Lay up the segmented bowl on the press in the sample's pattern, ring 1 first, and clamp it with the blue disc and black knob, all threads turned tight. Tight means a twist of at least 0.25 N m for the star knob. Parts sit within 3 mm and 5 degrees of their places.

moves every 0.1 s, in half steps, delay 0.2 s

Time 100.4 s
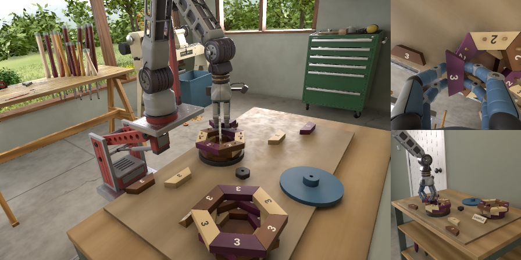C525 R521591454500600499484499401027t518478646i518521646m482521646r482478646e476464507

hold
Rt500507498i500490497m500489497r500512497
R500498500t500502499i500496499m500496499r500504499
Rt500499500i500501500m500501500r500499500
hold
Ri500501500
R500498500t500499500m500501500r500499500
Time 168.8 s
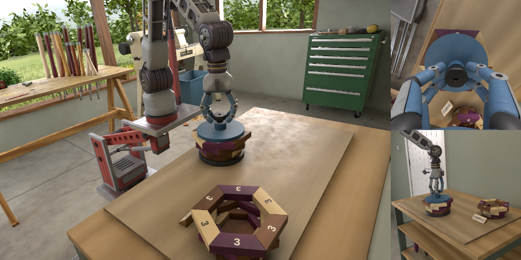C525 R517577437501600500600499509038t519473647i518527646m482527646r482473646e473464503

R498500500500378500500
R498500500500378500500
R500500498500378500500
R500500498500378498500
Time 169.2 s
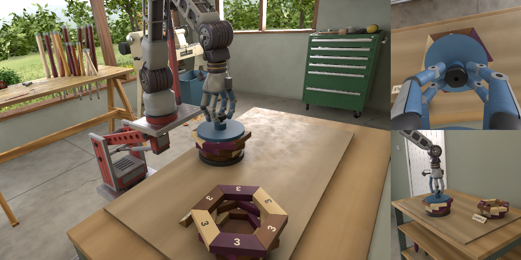C525 R517577437500600500557500582038t519473647i518527646m482527646r482473646e473464503

R500500498500378498500
R500500500500404500500
R500500500500450500500
hold
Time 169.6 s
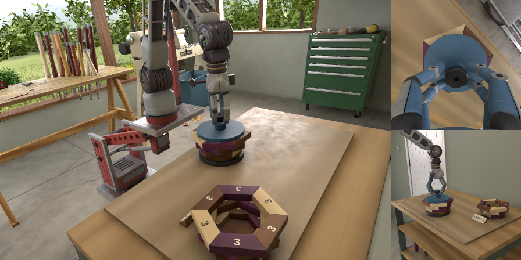C525 R517577437501600500475500597038t519473647i518527646m482527646r482473646e473464503

R500500500
hold
Rt500504500i500497500m500497500r500503500
R502500502500504502500t500505500i500496500m500495500r500504500
R502500502500506502500t500505500i500496500
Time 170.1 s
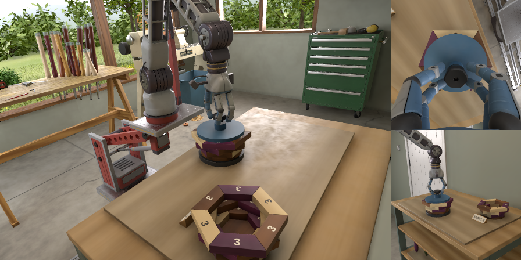C525 R517577437500600500463500593038t519473647i518527646m482527646r482473646e473465503

R502500500500510502500i500496500m500496500r500504500
R500500500500520500500t500503499i500497499m500496499
R500500500500532500500t500506498i500492498m500492498r500508498
R500500502500556500500t500507498m500492498r500508498
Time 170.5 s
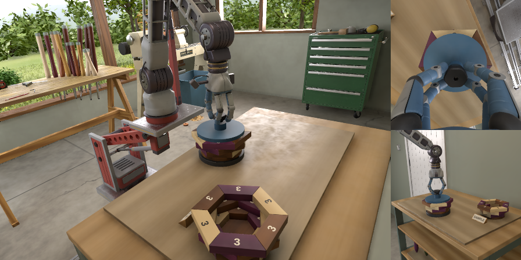C525 R517577437499600500468500595028t519478647i518523646m482523647r482477646e473465503

R500500502500588500500
R500500502498612500500t499505498
R500500502498620502500i500495499m500494498
R500500502500622502500r500506498
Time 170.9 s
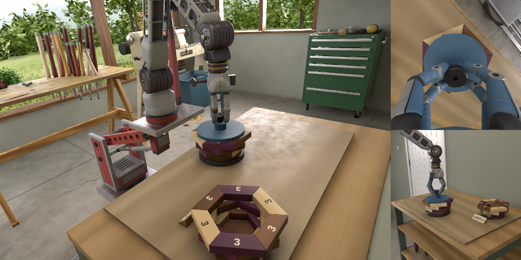C525 R517577437500600500517500599025t519480646i518521646m482521646r482478646e473464503

R502500502500622500500r500507498
R502500502500622500500t500507498i500494498m500493497r500508497
R502500502500622500500m500492497r500509497
R500500502500622502500i500494498
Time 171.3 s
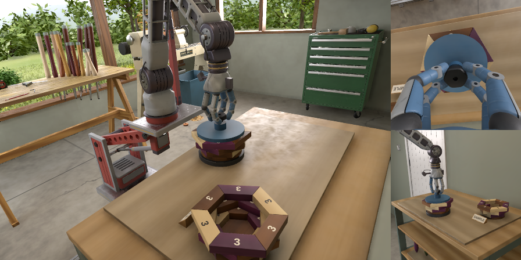C525 R518577437500600500586500551025t518479646i518520646m482521646r482478646e473465503

R500500502500622502500t500508498i500493498m500491498r500510497
R502500502500622500500t500507498
R502500502498622500500
R502500500498622502500t500506498i500494498m500492498r500508498
